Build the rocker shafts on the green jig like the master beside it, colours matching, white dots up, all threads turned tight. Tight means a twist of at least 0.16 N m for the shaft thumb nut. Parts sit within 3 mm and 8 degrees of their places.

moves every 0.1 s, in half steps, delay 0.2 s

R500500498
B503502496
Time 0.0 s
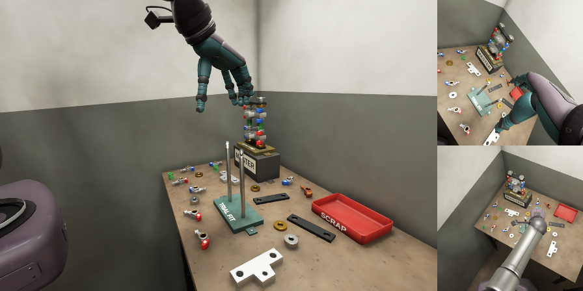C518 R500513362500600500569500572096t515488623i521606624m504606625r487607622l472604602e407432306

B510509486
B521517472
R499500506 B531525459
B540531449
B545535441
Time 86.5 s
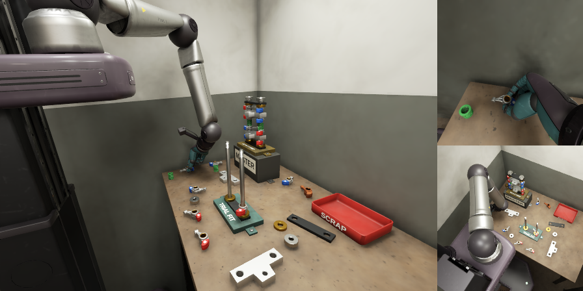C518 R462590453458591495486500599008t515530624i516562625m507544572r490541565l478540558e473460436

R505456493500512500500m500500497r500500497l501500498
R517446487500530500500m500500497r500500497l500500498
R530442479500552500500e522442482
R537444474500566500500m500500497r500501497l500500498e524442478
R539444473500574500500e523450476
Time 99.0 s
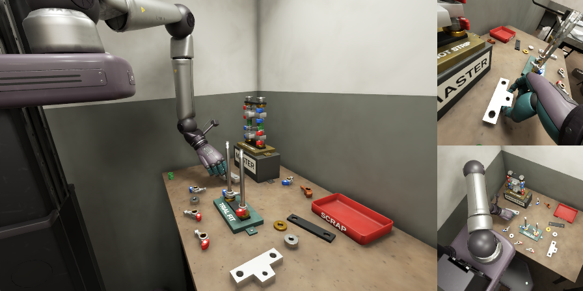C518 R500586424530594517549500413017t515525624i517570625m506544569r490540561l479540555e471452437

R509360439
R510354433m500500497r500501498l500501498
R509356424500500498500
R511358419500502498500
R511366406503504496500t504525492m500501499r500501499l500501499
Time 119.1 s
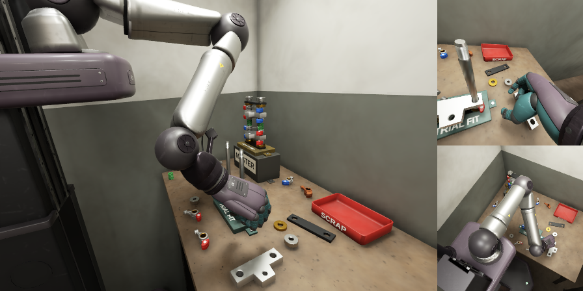C518 R513576345507594533597500478023t515520624i515573625m507544574r490540566l478539559e509473394

R431500543498424500500
R419496557498426500500
R409494567498428498500e449554558
R404496572498430498500e453536559
R399498575498430498500e469508547
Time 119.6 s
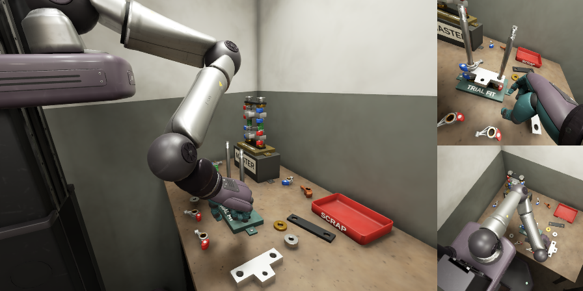C518 R501577352490595530595500530023t515520624i515573625m507544574r490540566l478539559e504488397

R403506574498434498500e488482530
R413514568498440498500e498472520
R429522554500452500500e507472505
R451528538500466500500e507486497
R470526521500480500500e507494495
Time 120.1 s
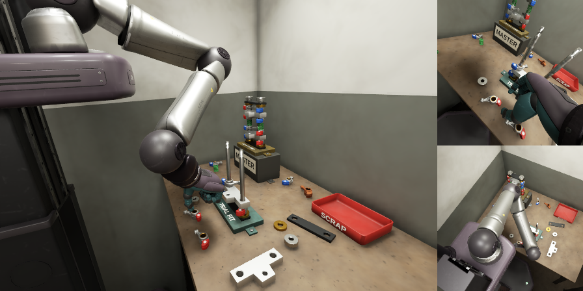C518 R482578366480596521572500569023t515520624i515573625m507544574r490540566l478539559e498490406

R486518510
hold
hold
hold
hold
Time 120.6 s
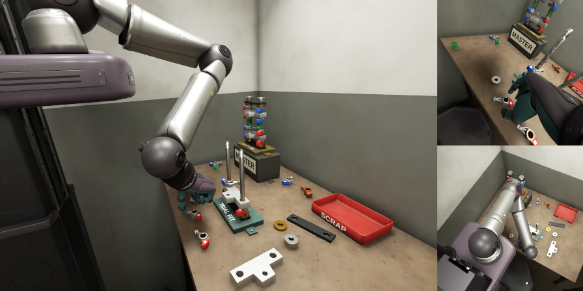C518 R477582369477596518564500577023t515520624i515573625m507544574r490540566l478539559e499488406

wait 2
R502510502
R505522507
R506534509
R506540509
R505538505
R502530502
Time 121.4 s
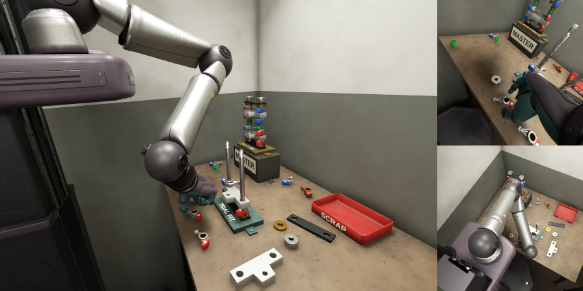C518 R477585370477596519564500577023t515520624i515573625m507544574r490540566l478539559e499489405

R500518500
hold
hold
hold
hold
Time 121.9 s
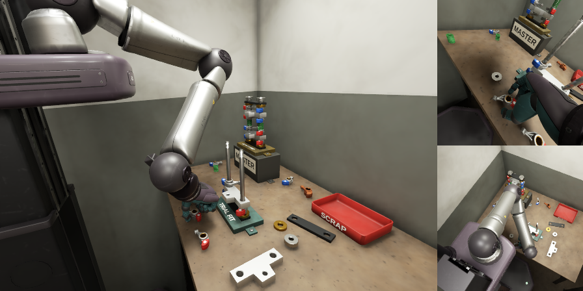C518 R478590371477596519564500577023t515520624i515573625m507544574r490540566l478539559e498491404

R498500498t500511500i500489500
hold
Rt500511500i500488500
Rt501503500i500499500
Ri501496499
Rt501507497i502489496m500500498r500500498l501501498
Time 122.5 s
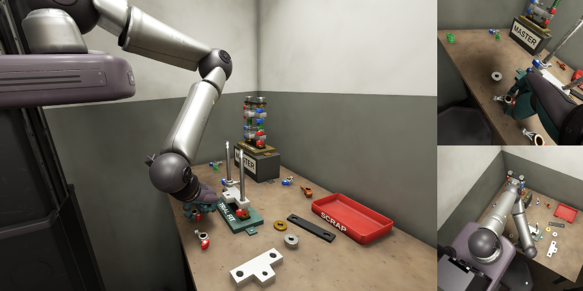C518 R478590371477596519564500577009t514529624i515564626m507544574r490540566l478539559e498491404

Rt501514495i502483494m500500497r500500497
Rt501516495i502483494m500500497l501501497
R500490498m500500497r500500497
R500474498t501513496i502487496m500500497r500500497l501500498
R508456487502506500500t501508498i501493498m500500497l500500498e508478501
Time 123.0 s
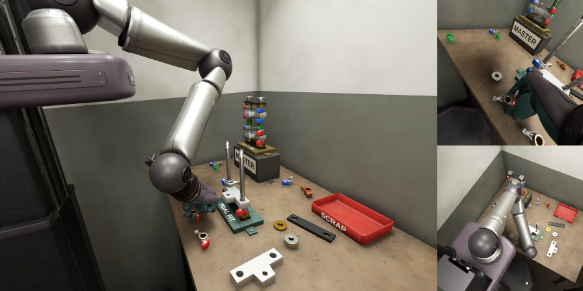C518 R478590371477596518564500577008t515530624i515561625m507544571r490540563l479540557e498491404

R526446466502516500500t501507499i501495499m500500497r500500497l500500498e521472483
R545440439500530500500i501493498m500500497l500500498e533470461
R566436416500542500500t501509498i501491498m500500497r500501497l500501498
R578432402500550500500t502511497i502489497m500500497l500501498
R585428397500554500500t502513496i502487496m500500497r500501498
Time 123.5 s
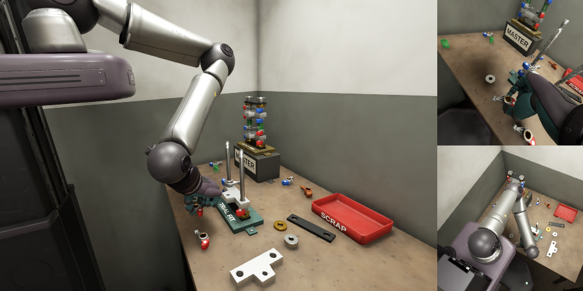C518 R482583367479596520569500572009t515529624i515562625m507544567r490540560l479540554e501487402

R586418408500554500500t502515496i503486495m500501498r500501498l500501499e542428438
R584402426500552500500t501516495i502484494l500501499e531408463
R575384455500546500500r500501499e517388497
R563368487500538500500t502516495r500501499
R548358517500530500500e478364557
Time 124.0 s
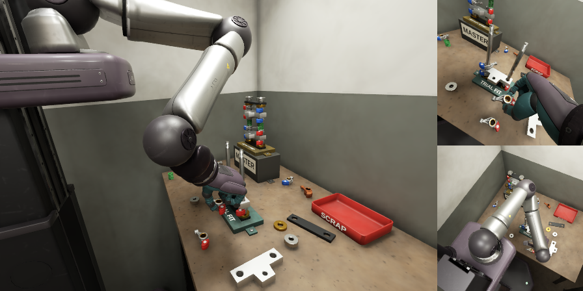C518 R499568350487596527590500544008t515530624i516561625m507545563r490542557l478541551e510475390

R535356541500526500500e455358581
R527366554500534500500e434354598
R523386555500548500500e413358598
R517418544500560500500e409378589
R509454528500570500500e411410576
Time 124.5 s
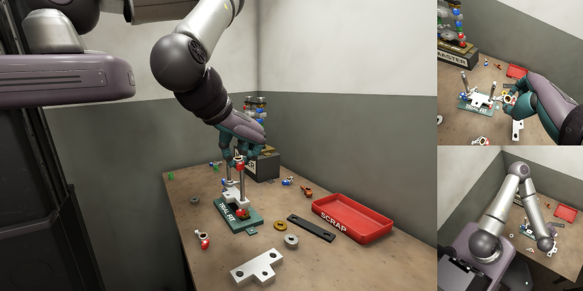C518 R510541352493596529598501522008t515530624i515561625m507545563r490542556l478542551e506448400

R505484515500570500500
R503504507500564500500
R502514502500552500500
R498518500500538500500
R498518500500524500500
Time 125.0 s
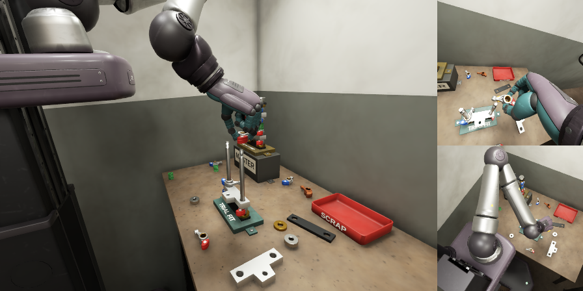C518 R513531359506596529598501478008t515530624i515561625m507545563r490542556l478542551e490429415

hold
R498506498500506500500
hold
hold
hold
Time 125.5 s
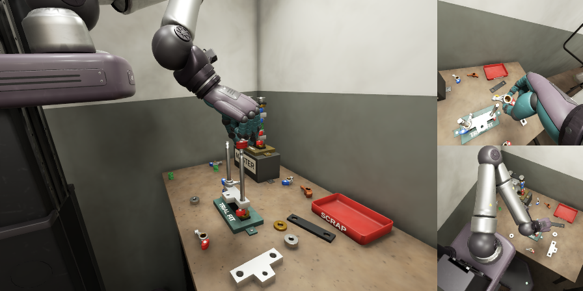C518 R513534359511596527592501461008t515530624i515561625m507545563r490542556l478542551e486429418

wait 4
R496502513
R491506525502500500500e478500520
R489512528e480508519
R490520521504500501500e493518519
R494526511
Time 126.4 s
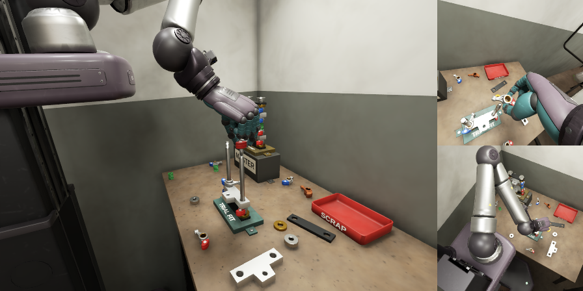C518 R512535362511595528592501461008t515530624i515561625m507545563r490542556l478542551e484429421

R497530504
R498534500
R498540498
R498558498
R498578498e524588504
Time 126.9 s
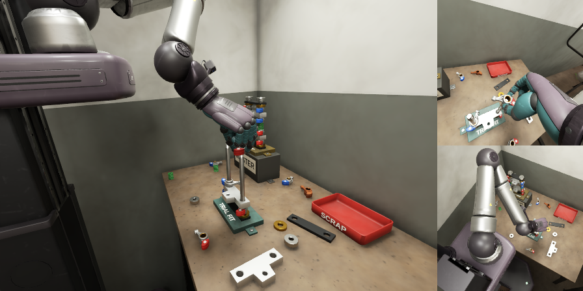C518 R512541364511595529592502461008t515530624i515561625m507545563r490542556l478542551e485434422

R498598498e524608504
R498610498e522614500
R498612498500500500500e517612497
R498606498
R498586500
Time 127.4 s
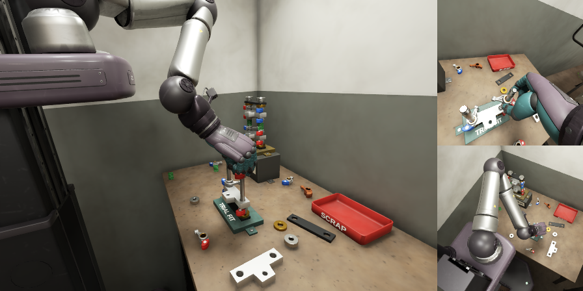C518 R512558364510595529592502461008t515530624i515561625m507545563r490542556l478542551e490451422

R498564498
R498538498
hold
hold
hold
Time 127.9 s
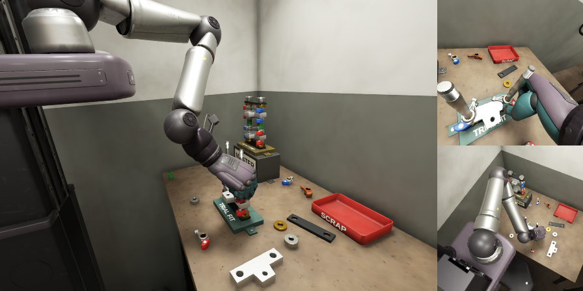C518 R512573364510595529592502461008t515530624i515561625m507545563r490542556l478542551e492466421

hold
Rt500508498i501493498
Rt499500500i500499500
Rt500498500i500502500
Rt500496500i500504500
Rt501493500i500509500m500500502r500499502l500499501
Rt501493500i500509500m500500504r500497503l500500503
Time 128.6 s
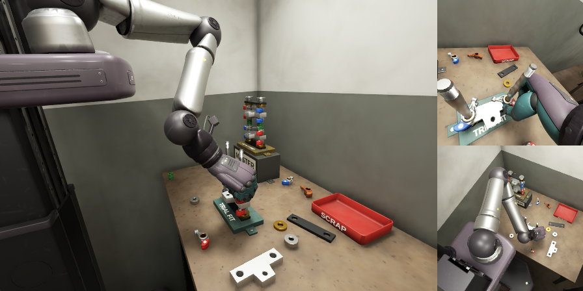C518 R512573364510595529592502461011t514528624i515563625m507545563r490542556l478542551e492467421

Rt501496500i500506500m499500506r500498506l500499503
Rt500499500m499500506r500499504l501498506
R499492496m499500506r500500503
R496478491500498498500m500499504r500500502l500500503e497494506
R489480470501494496500m500499504r500500502l500500502
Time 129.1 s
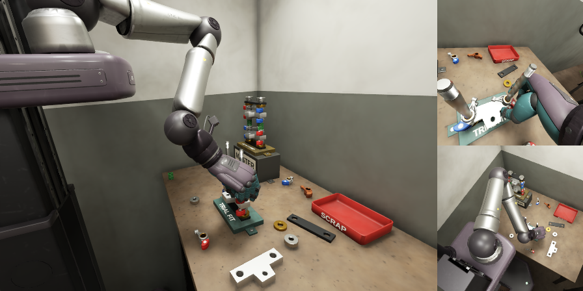C518 R512573364510595529592502461022t515521624i515572625m506545569r490540561l478540555e492467421

R477502435503484496500m500500502r500500502
R460530405505476497500m500500501r500500502
R446554391507468497500r500500502l501500501e533668394
R428560424507462497500e506662410
R411556488509460497500r500500501e495614440
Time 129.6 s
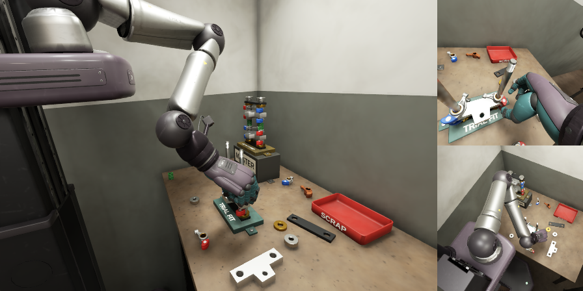C518 R509572356510595530594500467022t515521624i515572625m506544574r490540564l478539559e495475415

R407540556509462497500e487554481
R412526604506468499500
R424514631506472499500
R432506642504476499500
R439502648504478501500e455450579
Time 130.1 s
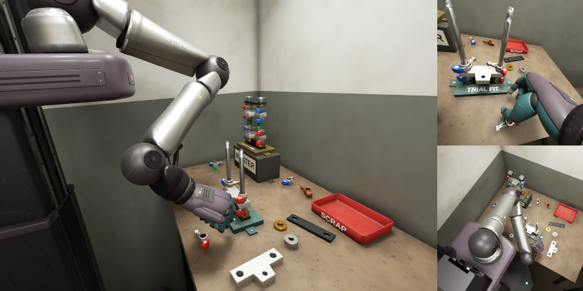C518 R493582355503593536600500492022t515521624i515572625m506544574r490540566l479539560e495495405

R447498649504480501500e453438583
R456496653504480501500e451424583
R466492654504480501500e452412575
R478488657504480501500e453400569
R492484657504482501500e453394559
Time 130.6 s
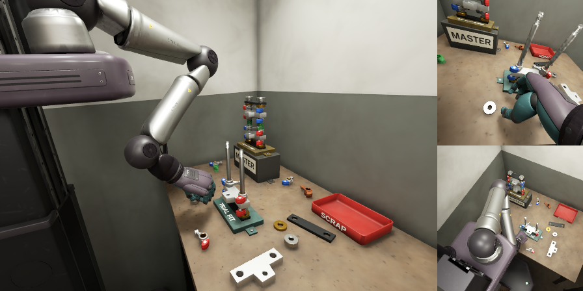C518 R481583387497592539600500509022t515521624i515572625m506544574r490540566l479539560e485481424

R507480656504484501500e457386549
R523476655504486501500e463380536
R534474650504486501500e467386525
R544474650504488501500e469394517
R546482638502488500500
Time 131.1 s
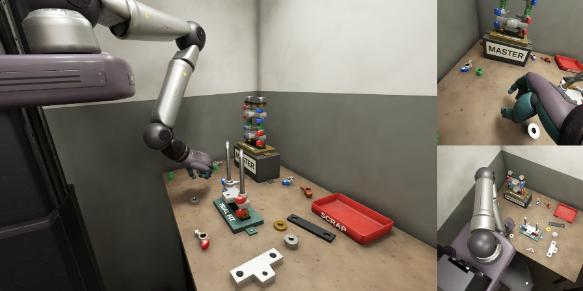C518 R480580416493591540598500519022t515521624i515572625m506544574r490540566l479539560e478464432

R544496626502490500500
R535510598
R523522565502496500500
R512522535
R505516515500498500500
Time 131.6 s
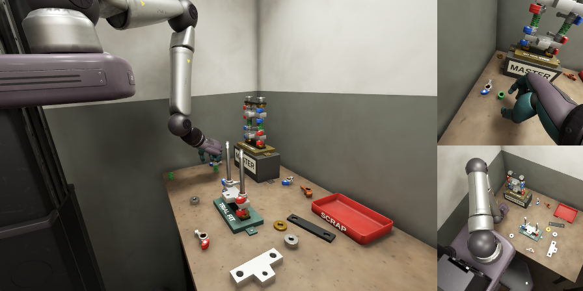C518 R488578443489591541596500526022t515521624i515572625m506544574r490540566l479539560e474449434

hold
hold
hold
hold
hold
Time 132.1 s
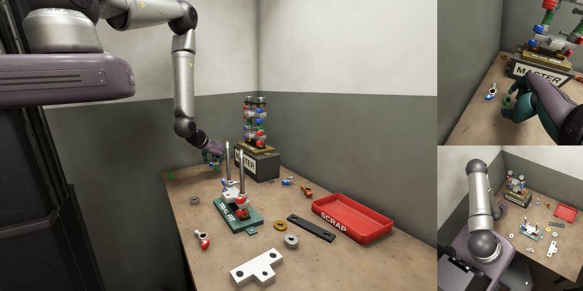C518 R490582448488591541596500528022t515521624i515572625m506544574r490540566l479539560e473451435

hold
R504508499
R510520500
R512532500
R512538500
R508536499
R504530499
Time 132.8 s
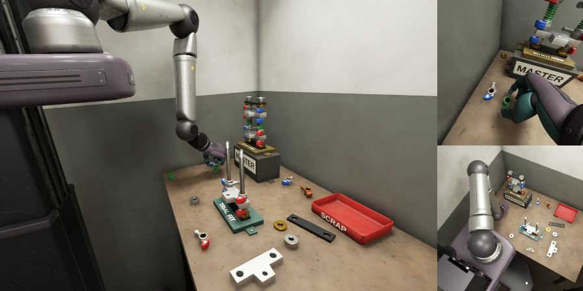C518 R491585448488591541596500528022t515521624i515572625m506544574r490540566l479539560e474453435

hold
hold
R498502498
hold
hold
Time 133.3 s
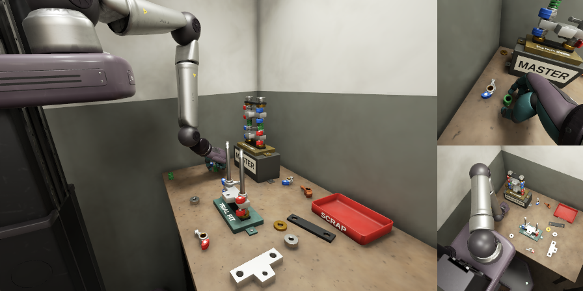C518 R492590448488591541596500528022t515521624i515572625m506544574r490540566l479539560e475459434

hold
Rt500512500i500489500
hold
Rt500511500i500488500
Rt500503499i500496499
Rt501506498i501493498m500500498r500501498l500500498
Rt501510496i502490496m500500497r500500497
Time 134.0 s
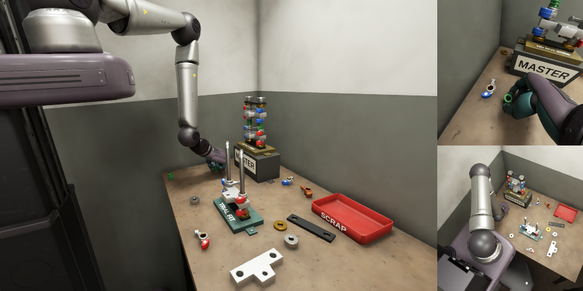C518 R492590448488591541596500528008t515531625i515563626m506544574r490540566l479539560e475459434

R500490498l501500497e495490503
R500472498t501511497i502490497m500500497r500500497e493474503
R505448493i501490497m500500497r500500497l501500497e498450498
R517422483m500500497e508422487
R533398473m500500497r500500497l500500498e517402473
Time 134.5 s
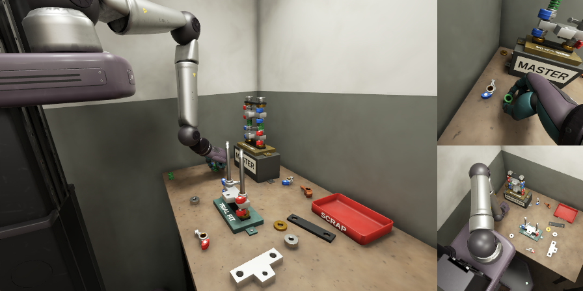C518 R492589448488591541596500528007t515531624i516562625m506544571r490540562l479539557e475458434

R549378462m500500497l500500498e522378459
R557366453e522366445
R560360448m500500497r499501498l500501498e521360431
R560362440e517362418
R558366427e515368407
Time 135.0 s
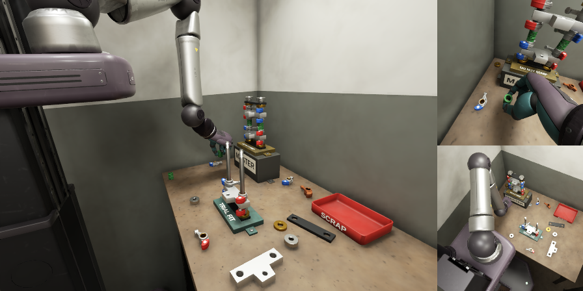C518 R499569444488591541596500528007t515531624i515562625m506544566r491540559l479540553e478438429

R552374412m500501498r500501499l500501499e512376399
R547384397e510388390
R539396383e508402386
R533408372r500502499l500501499e509416384
R527422363e508430386
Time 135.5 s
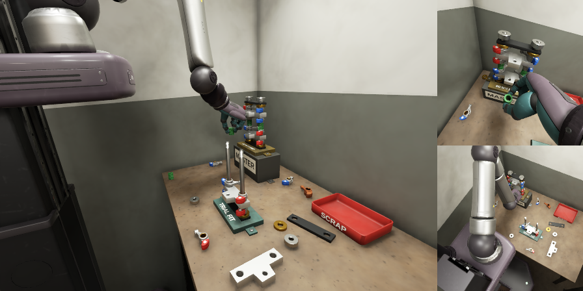C518 R511543429489591541596500528007t515532624i515562625m506545563r490541557l478541552e481412411

R520434355e510444390
R515450348e513460395
R512464344e522478402
R506486343
R500506342
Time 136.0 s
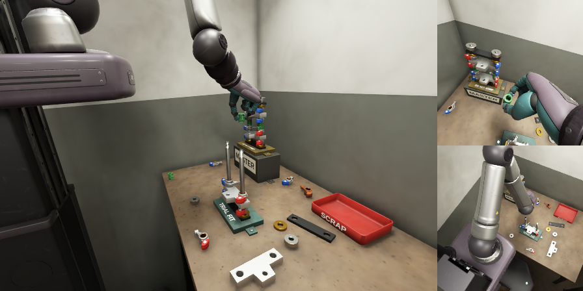C518 R517527403489591541596500528007t515532624i515562625m506545563r490543556l478542551e483398389

R494524351
R490536366
R490538395
R491536425
R494528454
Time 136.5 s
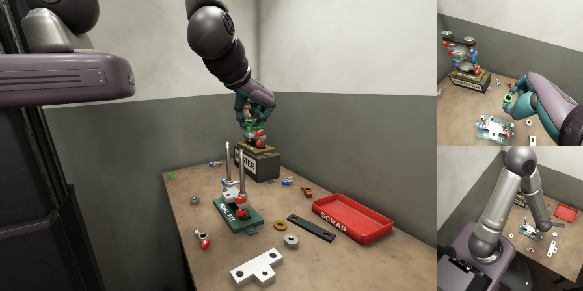C518 R518528372489591541596500528007t515532624i515562625m506545563r490543556l478542551e493402371

hold
hold
hold
hold
hold
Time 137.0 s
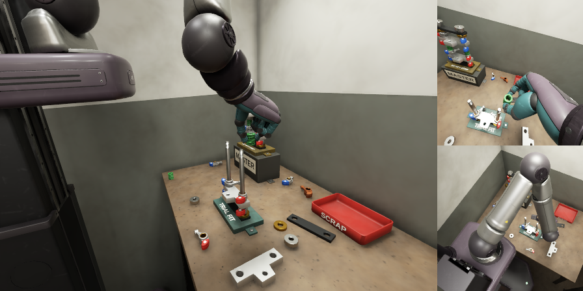C518 R517534362488591541596500528007t515532624i515562625m506545563r490543556l478542551e499408365

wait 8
R483502503
R470506507
R464512508502500502500
R470516507
R479522504e518526501
R489526502
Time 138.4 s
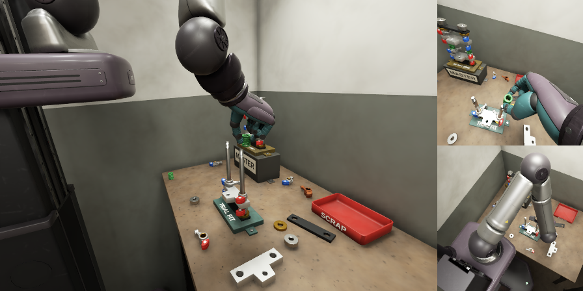C518 R514535363488590541596500528007t515532624i515562625m506545563r490543556l478542551e500410364

R494530501
R498532500
R498542500
R498556500
R498578500
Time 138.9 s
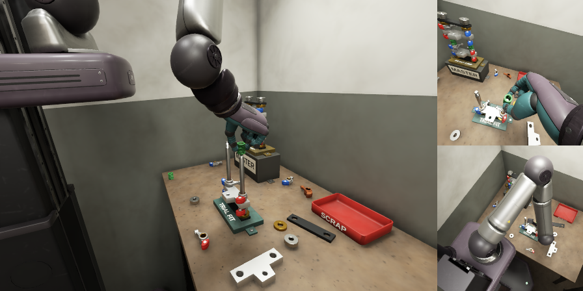C518 R512540364487590541596501528007t515532624i515562625m506545563r490543556l478542551e504415364

R498594500
R498602498
R498598500e535602488
R496580499
R498558500
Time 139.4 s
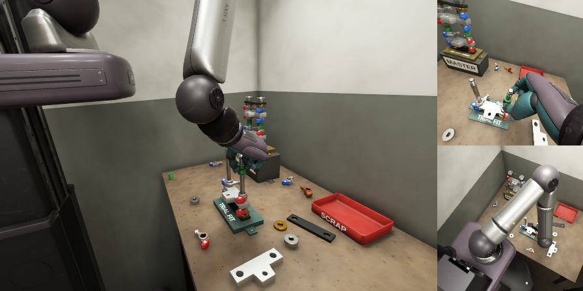C518 R512555364487590541596501528007t515532624i515562625m506545563r490543556l478542551e511430361

R498534500
hold
hold
hold
hold
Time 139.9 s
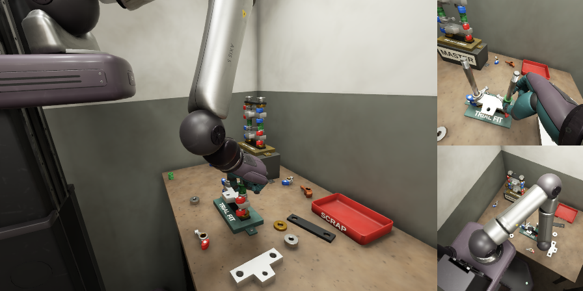C518 R512567364487590541596501528007t515531624i515562625m506545563r490543556l478542551e515442359

Rt500508498i502492498
Rt500503499i501497499
Rt500499500i500501500
Rt500497500i499503500
Rt500495500i499505500
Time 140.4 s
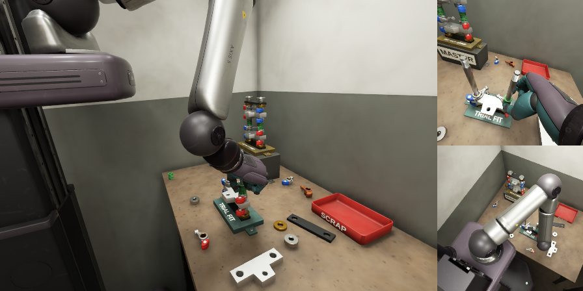C518 R512567364487590541596501528008t515531624i516563625m506545563r490543556l478542551e515442360

Rt500491500i499509500m500499505r500498504l501498502
Rt500493500i500507500m500499504r500499504l500499503
Ri500504500m500500506r500498507l501498506
R498496498m500500506l500499503
R498478498m500500506r500500504l501498503
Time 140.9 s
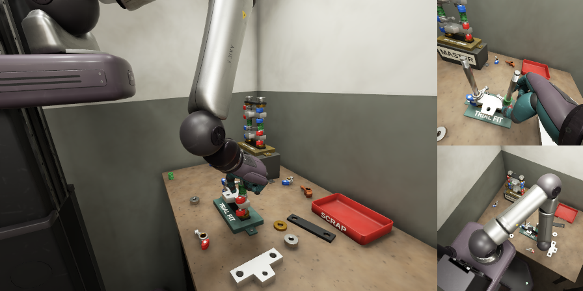C518 R512567364487590541596501528021t515522624i515572625m506544566r490542559l478541553e515442360

R501456492500498498500m500499504r500500502l500499503
R508422479500496498500m500500502r500500502
R515394464500490498500m500500502
R515372464500482500500r500500501l500500501e455382510
R506364477500470500500e445378523
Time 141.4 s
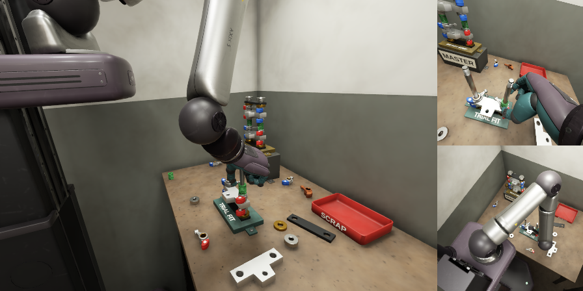C518 R513559362488590541596500529021t515521624i515572625m507544573r490541565l478539559e513437360

R487376518500454500500e442388542
R465398559500442500500e443408559
R447426594500434500500e446428574
R435448614500430500500e449444582
R427466625500430500500
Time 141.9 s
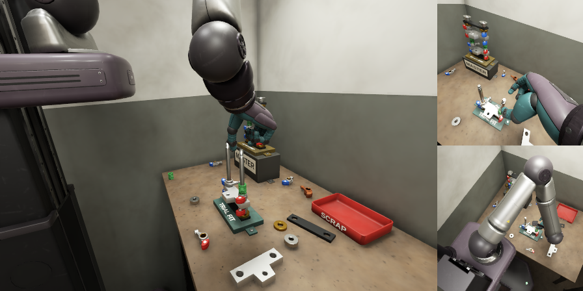C518 R510534366476591535582500557021t515521624i515572625m507544574r490541565l478539559e501411368

R424478631500430500500
R417492631502432500500
R414504631500434500500
R408522626500438500500
R403538621500442500500
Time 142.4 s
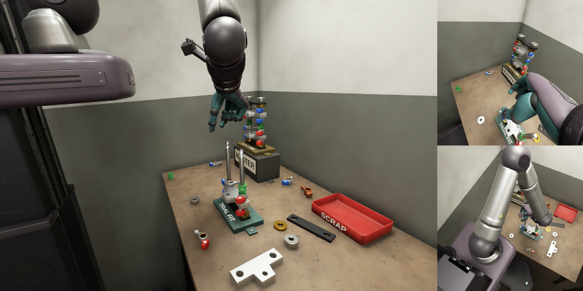C518 R494530391463591520546500589021t515521624i515572625m507544574r490541565l478539559e491404384

R400556614502446500500
R400570606502452500500
R399586596502458500500e504574590
R399596586500464500500e504588592
R399606577500470500500e502600590
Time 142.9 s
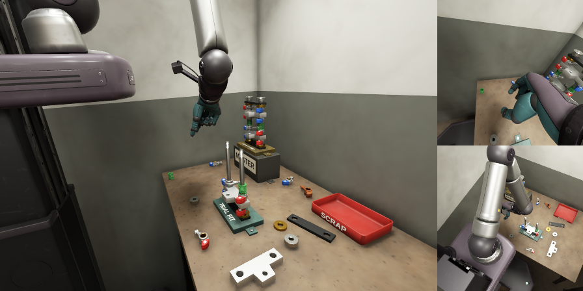C518 R475542413458590505511500599021t515521624i515572625m507544574r490541565l478539559e489412401

R402610572500472498500e497608585
R405616566500474498500e491616582
R409616563500476498500e487618575
R419612555502480500500e482616568
R433602545502484500500
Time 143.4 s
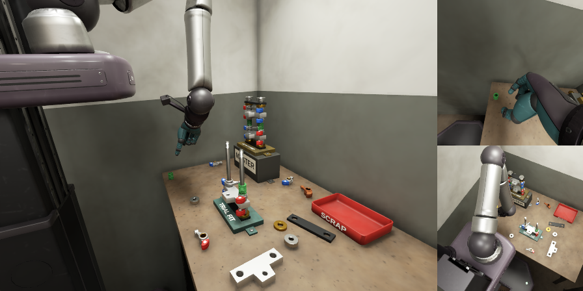C518 R458562427458591496492500600021t515521624i515572625m507544574r490541565l478539559e489428415

R454584528502488498500
R472562517
R486536508
R493518503
R498506500500500500500
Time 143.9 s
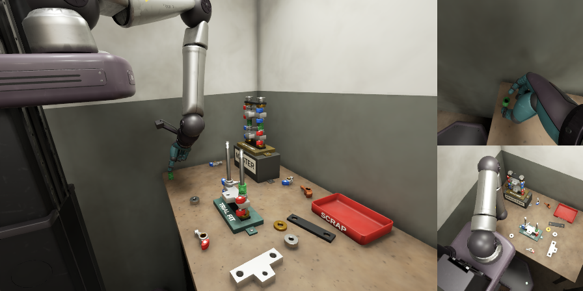C518 R447580434458591493483500599021t515521624i515572625m507544574r490541566l478539559e486448426

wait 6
R499498496
hold
hold
hold
R500510502
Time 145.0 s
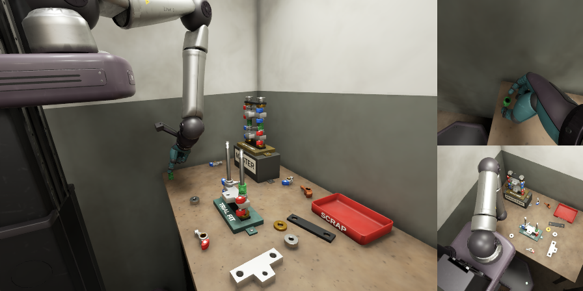C518 R446581434458591493483500598021t515521624i515572625m507544574r490541565l478539559e485451426

R497522508
R496534509
R496540509
R499536506
R499530504
